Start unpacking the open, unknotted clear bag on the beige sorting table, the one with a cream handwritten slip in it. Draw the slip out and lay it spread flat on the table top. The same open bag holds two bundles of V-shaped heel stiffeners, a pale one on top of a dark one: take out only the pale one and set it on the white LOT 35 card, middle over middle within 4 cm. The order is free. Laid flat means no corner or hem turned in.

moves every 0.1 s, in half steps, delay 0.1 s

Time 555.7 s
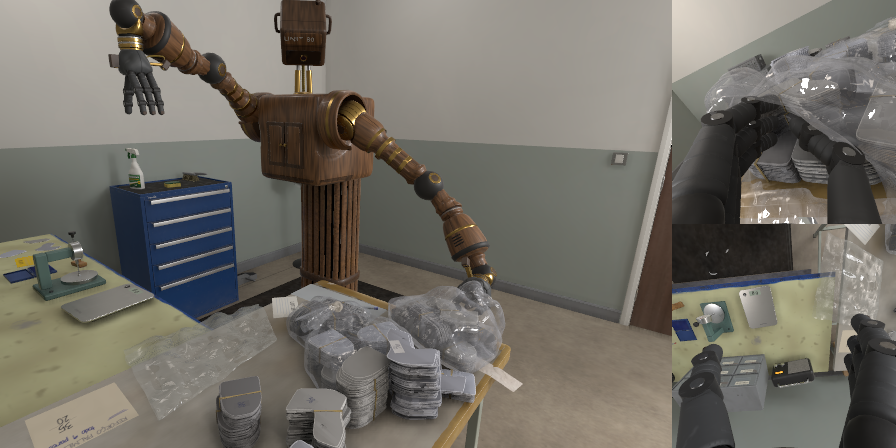C516 R363499526501600502576501434126t500425645i523574647m500574647r477574647e389464607 L580619478448500415424545547013t500516645i523485647m500486647r477485647e575556579

L493482512505500504500t500532498i500480500m500477500r500480500
L492482513505500504500t500539496i500477500m500474500r500477500
L492486513505500504500t500534495i500481500r500481500
L492488513505500504500t500525495
L491490511505500504500i500493499r500494499
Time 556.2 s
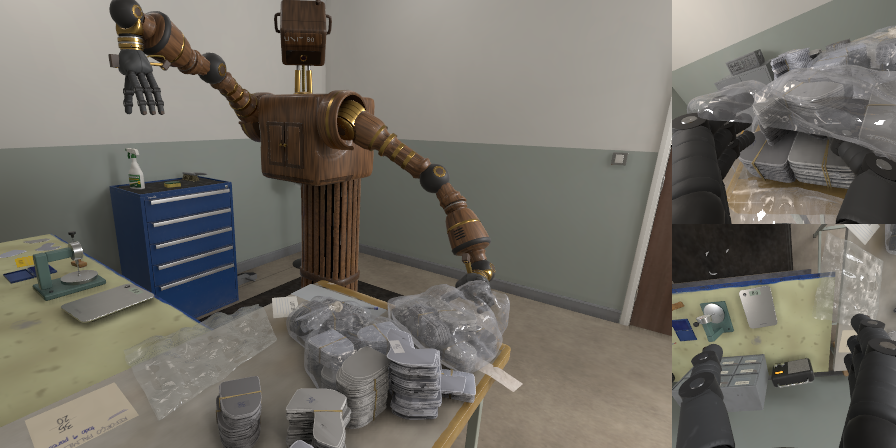C516 R363499526501600502576501435126t500425645i523574647m500574647r477574647e389464607 L580617480448503415422539549084t500558642i523458647m500456647r477457647e580550581

L489492512505500504500t500507498i500496499
L489492512505500504500t500500501i500497500
L492490513505500504500t500488504i500501500m500502500r500501500
L492490513507500503500t500480504i500505500m500504500r500504500
L492492513508498504500t500477503i500507500m500506500r500506500
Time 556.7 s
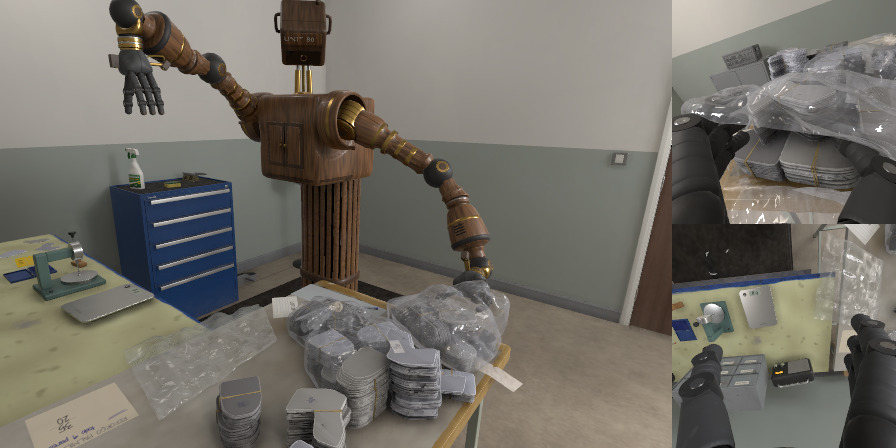C516 R363499526501600502576501434126t500425645i523574647m500574647r477574647e389464607 L579617481448505415421534550085t500558642i523456647m500456647r477456646e582546582

L491492511508498504500t500480501i500507500m500507500r500507500
L491492511507498503500t500488501m500505500
L489492509507498503500t500493500i500506500m500505500r500505500
L489494509507498503500t500496500i500506500m500505500r500505500
L489494509507498503500m500505500r500505500
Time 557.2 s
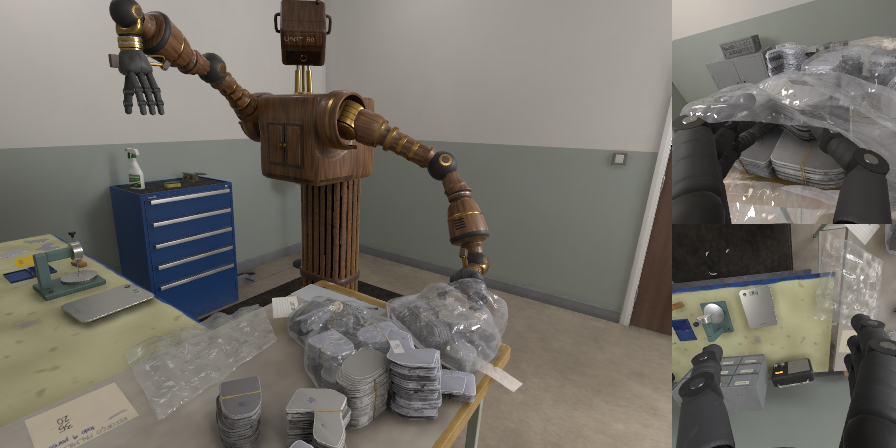C516 R363499526501600502576501434126t500425645i523574647m500574647r477574647e389464607 L577616483450510414418527551055t500536645i523465647m500464647r477464646e585540582

L489492509506498501500i500504500r500504500
L488492508506498501500i500503500m500503500r500503500
L488494508504498499500i500503500
L486494504m500502500r500502500
L486492500502498499500
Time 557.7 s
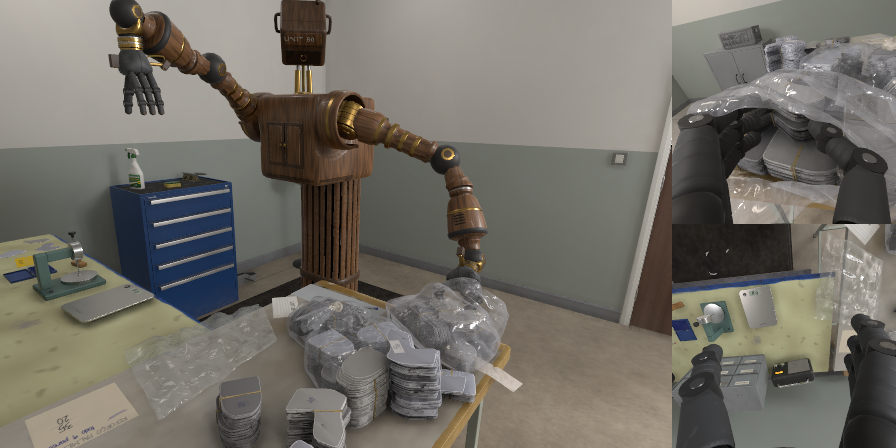C516 R363499526501600502576501434126t500425645i523574647m500574647r477574647e389464607 L575616483451514414417524551048t500534645i523470647m500469647r477469647e587534580

L484492498503498498500
L483492497i500501500m500501500r500501500
L481492493502500499500
L480492492503498501500
L480494492
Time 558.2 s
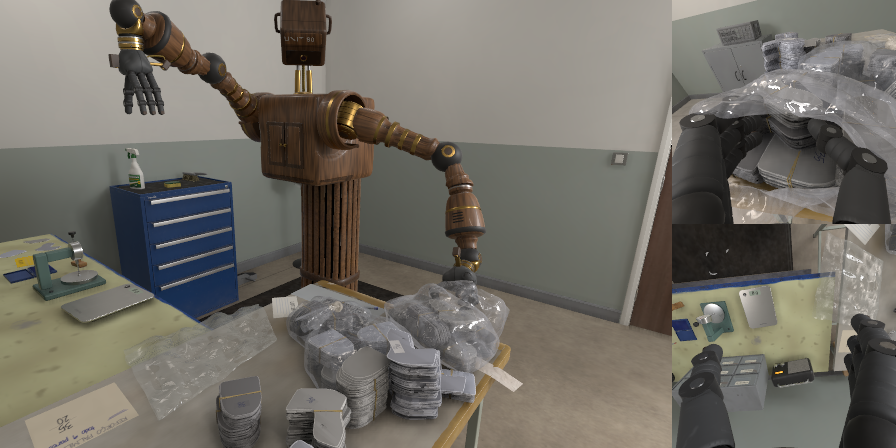C516 R363499526501600502576501434126t500425645i523574647m500574647r477574647e389464607 L571616480453517414417523550047t500534645i523471647m500470647r477470647e586531577

L483494492502498499500
L486492490
L488492489
L490492492
hold
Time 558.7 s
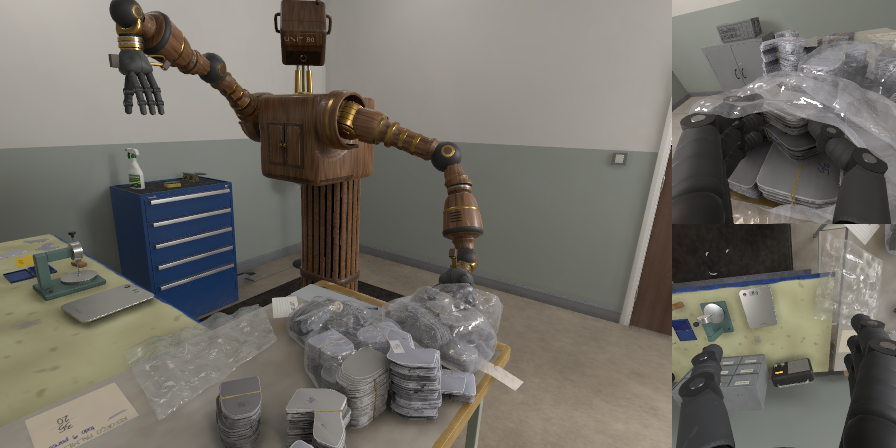C516 R363499526501600502576501434126t500425645i523574647m500574647r477574647e389464607 L568616477453518414417523550047t500535645i523471647m500470647r477470647e586532576

L495494503
hold
L496492505
hold
hold
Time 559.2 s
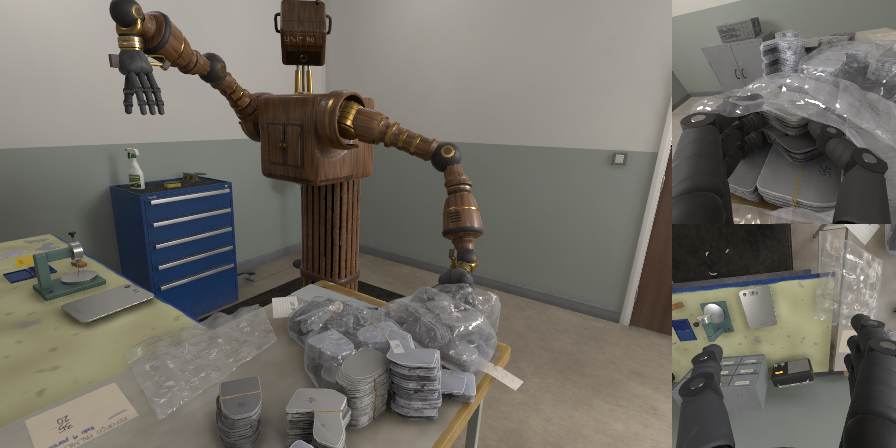C516 R363499526501600502576501434126t500425645i523574647m500574647r477574647e389464607 L568616476453518413417523550047t500535645i523472647m500470647r477470647e586532575

hold
hold
hold
hold
hold
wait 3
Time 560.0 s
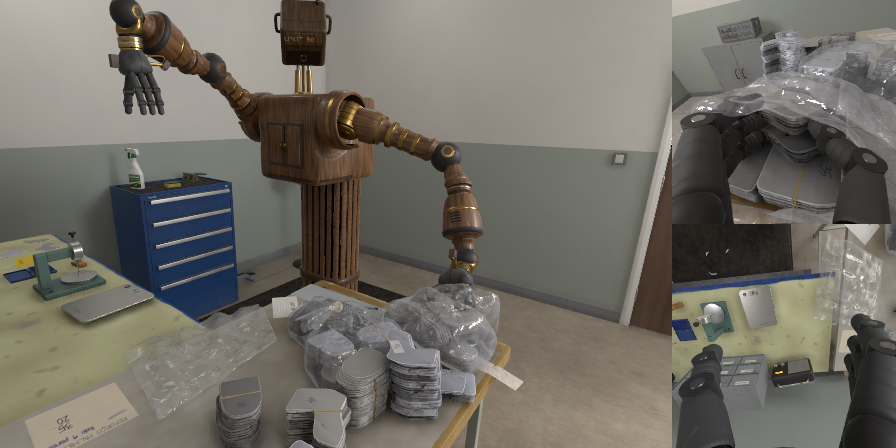C516 R363499526501600502576501434126t500425645i523574647m500574647r477574647e389464607 L568616476453518413416523550047t500535645i523471647m500470647r477470647e586532575

hold
hold
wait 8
Lt500508500m500492500r500492500
Lt500513500
hold
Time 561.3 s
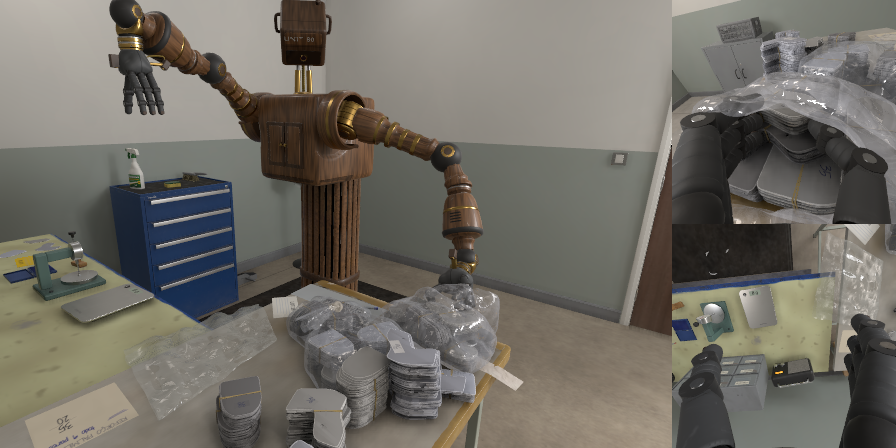C516 R363499526501600502576501434126t500425645i523574647m500574647r477574647e389464607 L568616476453518413416523550053t500537645i523472647m500467647r477467647e586532575

hold
hold
hold
hold
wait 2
L489498509489494495500
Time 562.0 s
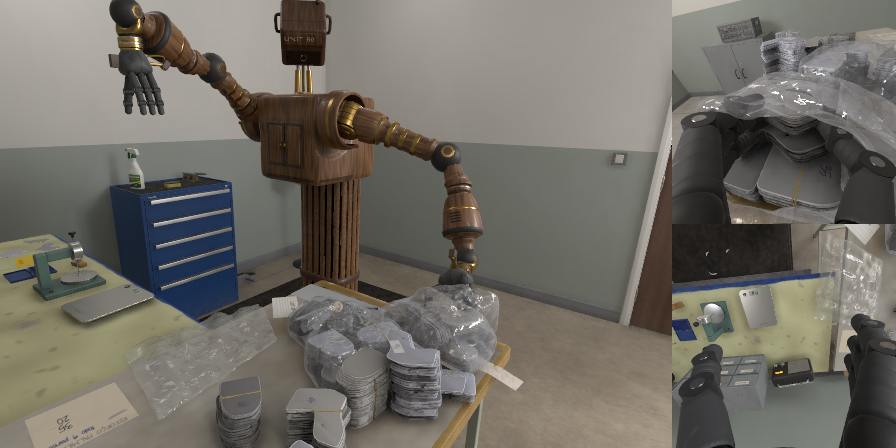C516 R363499526501600502576501434126t500425645i523574647m500574647r477574647e389464607 L568616476453518413416523550066t500546645i523472647m500463647r477462647e586532575

L483502514483488492500
L479500509485488496500
L480496499491490497500t500502500
L481494493496490498500t500503501
L483494489498490501500t500504501
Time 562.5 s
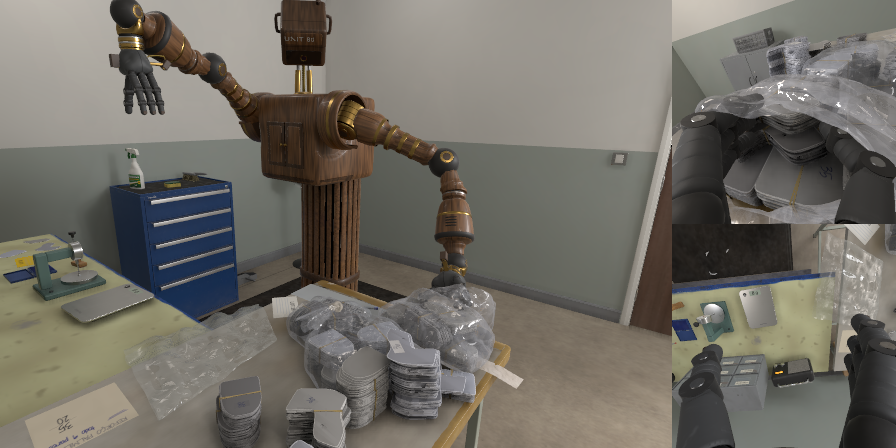C516 R363498527501600502576501434126t500425645i523574647m500574647r477574647e389464607 L565617476462511408413531539067t500547645i523471647m500462647r477462647e585537579

L488492486499490506500
L491492487501490509500t500501500
L494492492500494507500t500498500
Lt500495499
Lt500493498
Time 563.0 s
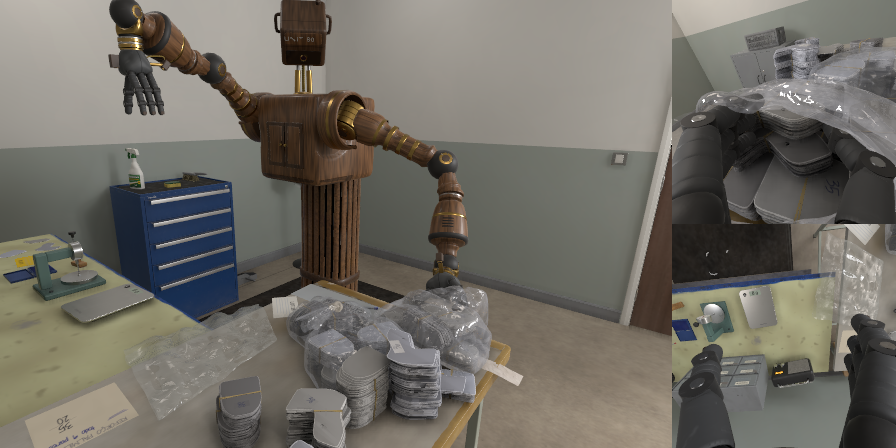C516 R363499526501600502576501434126t500425645i523574647m500574647r477574647e389464607 L563617473468510406409526533070t500550645i523472647m500462647r477462647e584539579

L498494504500500500500t500492498
Lt500493498
Lt500497499
Lt500502501
L497494507t500508503
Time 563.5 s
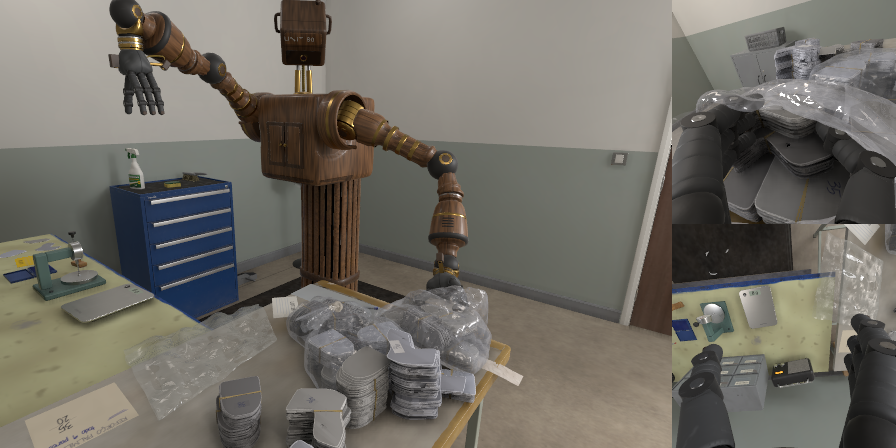C516 R363499526501600502576501434126t500425645i523574647m500574647r477574647e389464607 L563617472468510406409526533063t500542643i523472647m500462647r477462647e584539579

hold
Lt500506502
L498494504t500501500
Lt500499499
Lt500498499
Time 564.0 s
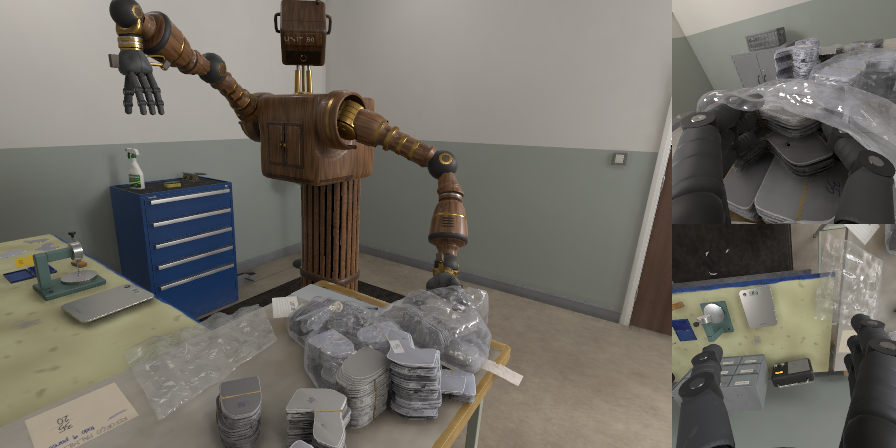C516 R363499526501600502576501434126t500425645i523574647m500574647r477574647e389464607 L563617473468510406409526533070t500550646i523472647m500462647r477462647e584539579

hold
hold
hold
hold
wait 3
L495492503502508503500
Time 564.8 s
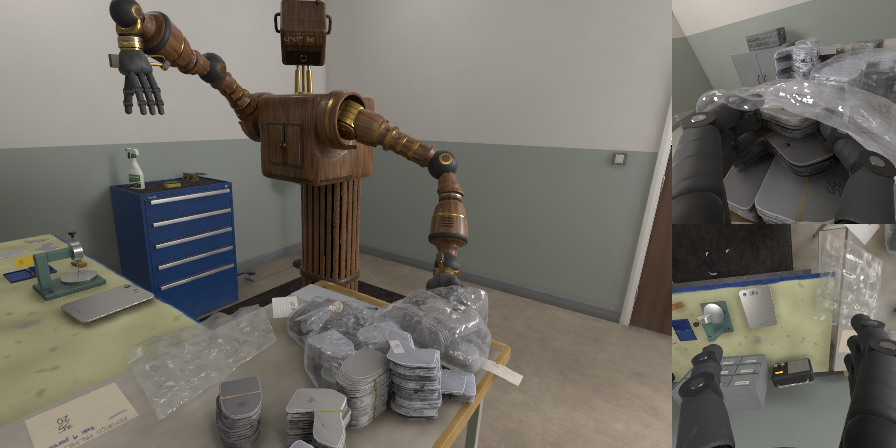C516 R363499526501600502576501434126t500425645i523574647m500574647r477574647e389464607 L564617473468510406409526533068t500548645i523472647m500462647r477462647e584539579

L494490502503516505500
L494490499502520506500
L494490499503520508500
hold
hold
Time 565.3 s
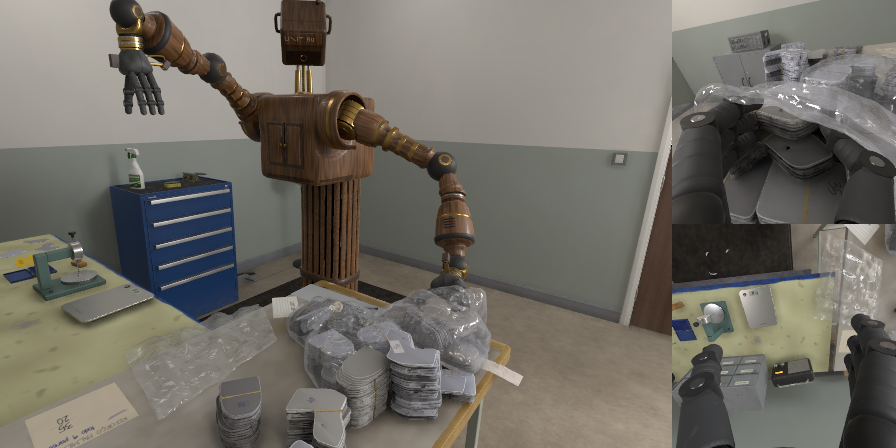C516 R363499526501600502576501435126t500425645i523574647m500574647r477574647e389464607 L563616472455510411414520546068t500547645i523471647m500462647r477462647e583540578

L494492506500502500500
hold
hold
hold
Lr500492500
Lr500483500
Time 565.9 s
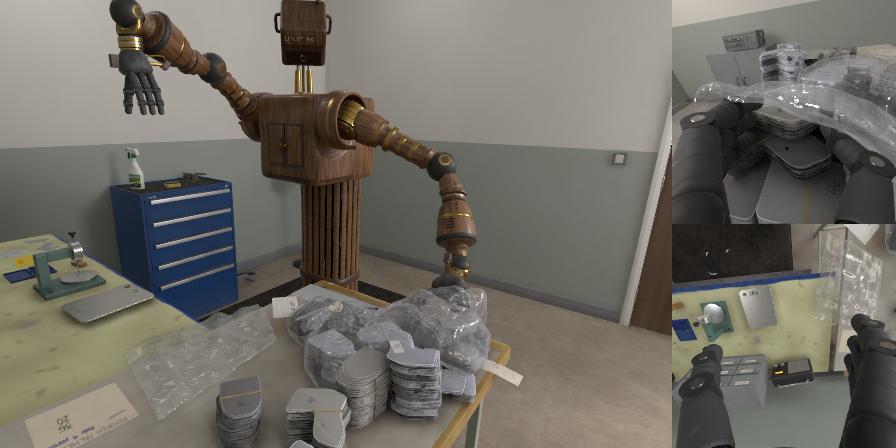C516 R363499526501600502576501434126t500425645i523574647m500574647r477574647e389464607 L563616472454511412414520547068t500547645i523471647m500462647r477461647e583540578

Lr500483500
Lr500482498
Lr500482498
Lr500482497
hold
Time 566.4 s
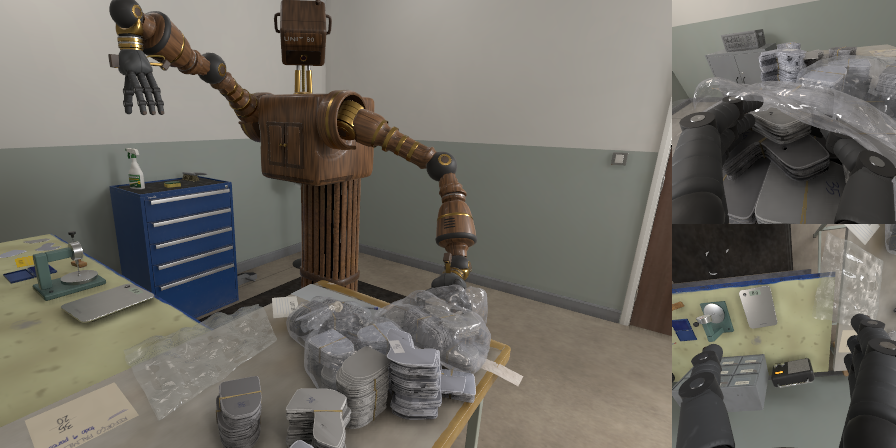C516 R363499526501600502576501434126t500425645i523574647m500574647r477574647e389464607 L563616472454511412414520547068t500547645i523470647m500462647r477444646e583540578

Lr500488498
Lr500493500
Lr500499502
Lr500503503
Lr500504503
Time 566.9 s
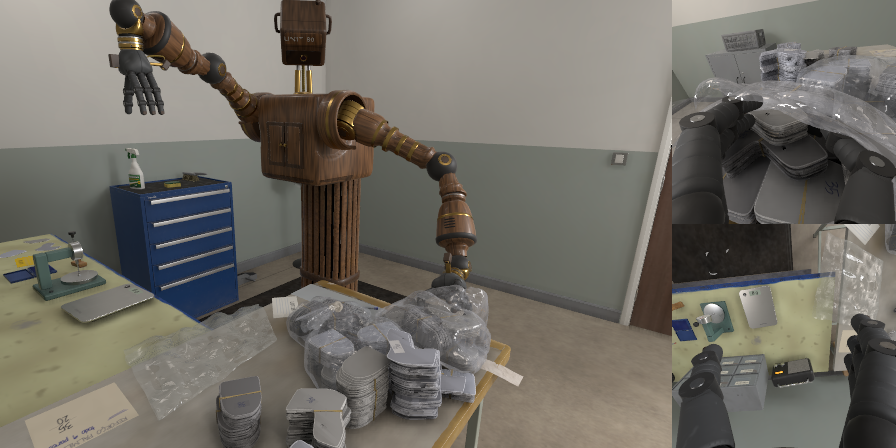C516 R363499526501600502576501434126t500425645i523574647m500574647r477574647e389464607 L563616472454511412414520547068t500547645i523470647m500462647r477441647e583540578

Lr500503503
Lr500498501
Lr500491499
Lr500483496
Lr500482495
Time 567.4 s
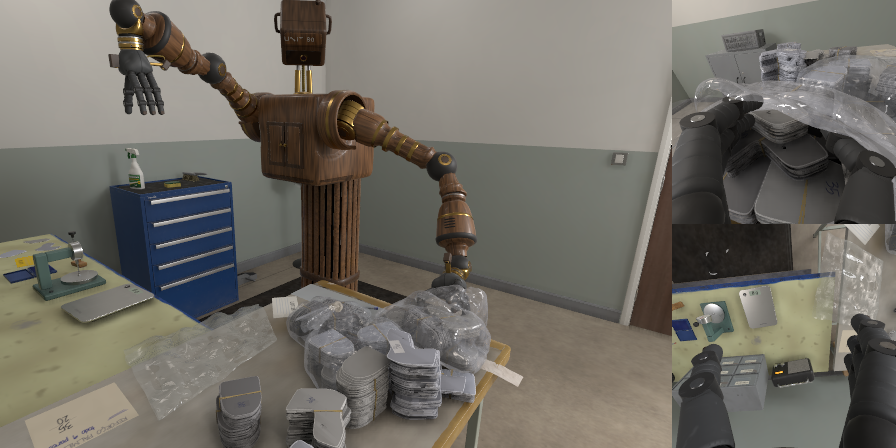C516 R363499526501600502576501434126t500425645i523574647m500574647r477574647e389464607 L563616472454511412414520547068t500547645i523471647m500462647r477444650e583540577

Lr500482495
Lr500482494
Lr500482494
Lr500483493
Lm500501500
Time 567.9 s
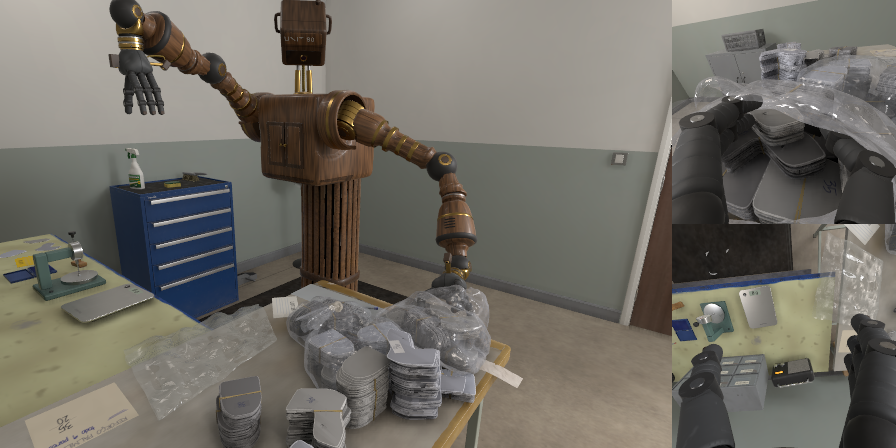C516 R363499526501600502576501434126t500425645i523574647m500574647r477574647e389464607 L563616472454511412414520547068t500547645i523470647m500462647r477424645e583540578

Lr500492497
Lr500502502
Lr500506505
hold
Lr500509505
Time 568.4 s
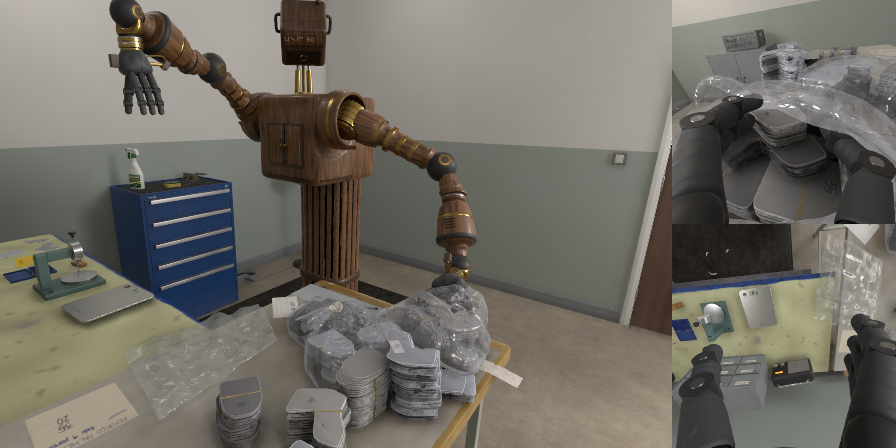C516 R363499526501600502576501434126t500425645i523574647m500574647r477574647e389464607 L563616472454511412414520547067t500547645i523471647m500462647r477419644e583540577

hold
hold
hold
Lr500505502
Lr500504502
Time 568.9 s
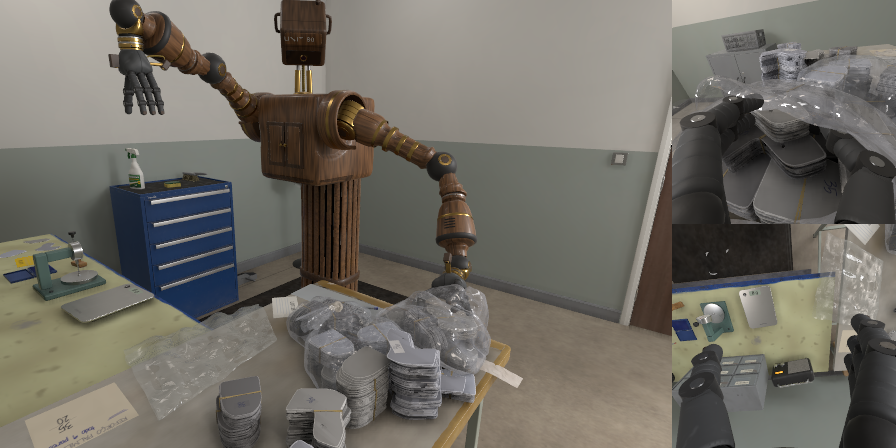C516 R363499526501600502576501434126t500425645i523574647m500574647r477574647e389464607 L563616472454511412414520547068t500547645i523471647m500462647r477425647e583540578

hold
hold
hold
hold
hold
hold
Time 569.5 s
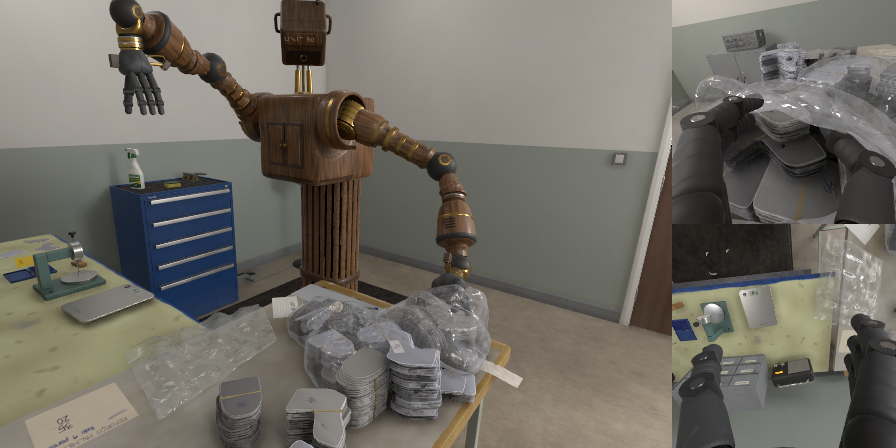C516 R363499526501600502576501434126t500425645i523574647m500574647r477574647e389464607 L563616472454511412414520547068t500547645i523471647m500462647r477426648e583540578

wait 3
Lr500499499
Lr500497498
hold
Lr500497498
hold
hold
Lr500498499
Lr500498498
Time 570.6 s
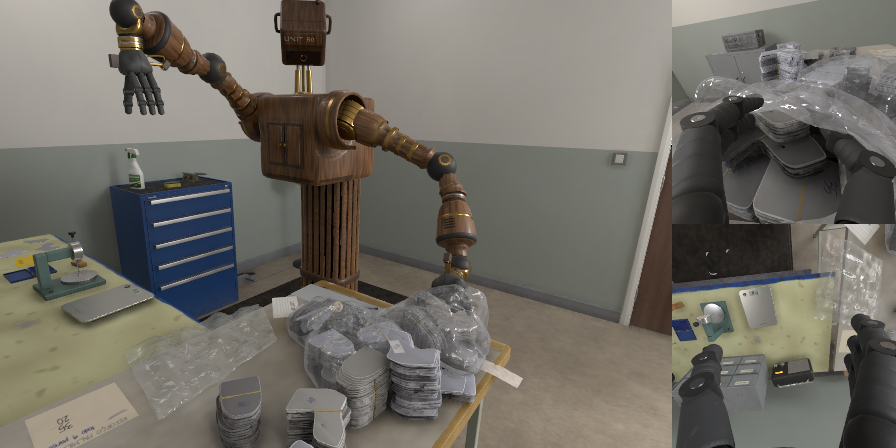C516 R363499526501600502576501434126t500425645i523574647m500574647r477574647e389464607 L563616472454511412414520547068t500548645i523471647m500462647r477423645e583540577

hold
hold
L492494503497490495500
L489496498496482493500
L489494495498480497500
L491492494500482500500
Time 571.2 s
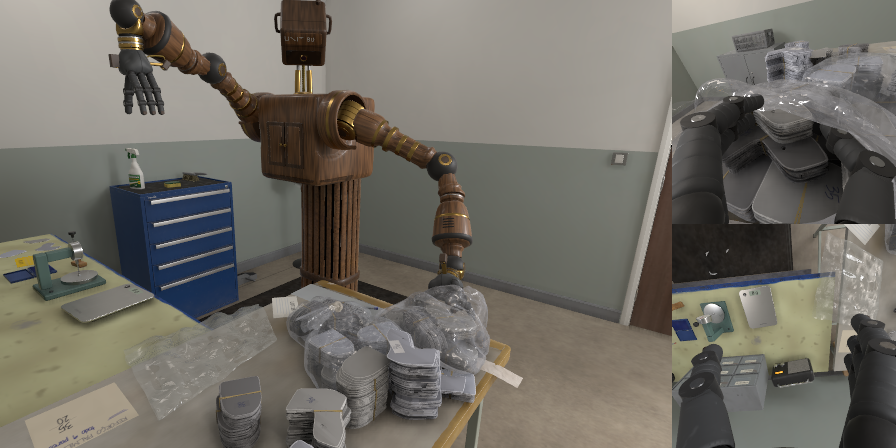C516 R363499526501600502576501434126t500425645i523574647m500574647r477574647e389464607 L562617470464510407410523538068t500548645i523472647m500462647r477422644e584540578

hold
L496492501500496500500
hold
L496494505
hold
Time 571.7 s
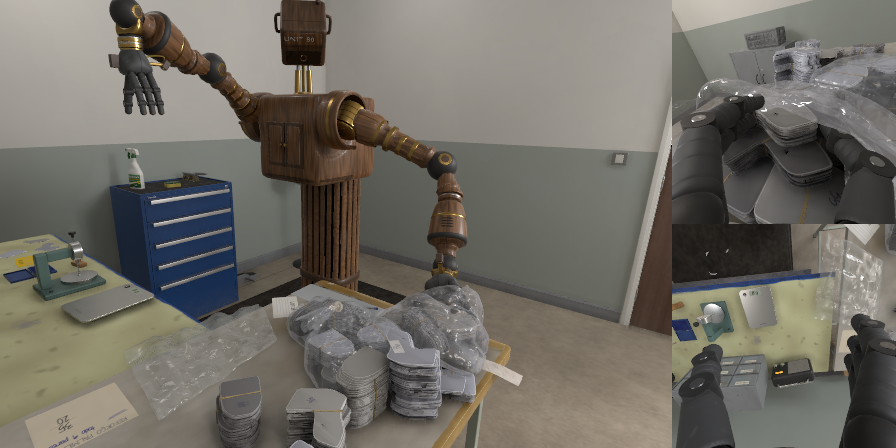C516 R363499526501600502576501434126t500425645i523574647m500574647r477574647e389464607 L561616469468511406409523534068t500548645i523472647m500463647r477423644e584539577

hold
hold
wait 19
Lt500483500m500506500r500508502
Lt500480502r500516505
Lt500475499r500518506
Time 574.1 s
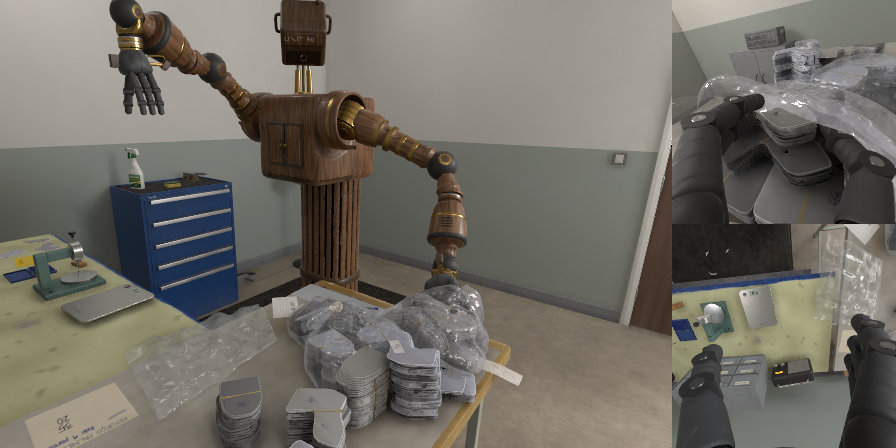C516 R363499526501600502576501434126t500425645i523574647m500574647r477574647e389464607 L561616469468511406409523534064t500545645i523472647m500464647r477424645e584539578

Lt500474496r500518505
Lt500472492m500502500r500518503
Lt500472490m500507499r500519502
Lt500473489m500515498r500519501
Lt500476490m500520498r500518500
